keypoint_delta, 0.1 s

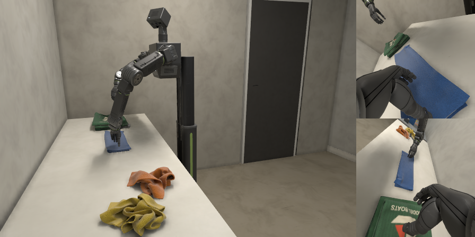R -511 330 2065, 3 99 13, -20 14 -97, 52, tips 12 7 104, 18 72 105, 3 72 105, -11 72 103, -23 74 92. L -394 530 1512, 0 100 0, 28 0 -96, 77, tips 13 6 104, 18 -84 105, 3 -84 105, -11 -84 102, -23 -84 88. Base. Camera 1372, 0 24 97, 100 2 0

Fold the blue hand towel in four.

R500500500501500504499501496t500500500i500500500m500499500r500500500l500499499 L501504500499499504501499496t500499500i500500500m500501500r500501500l500501501 B500500500
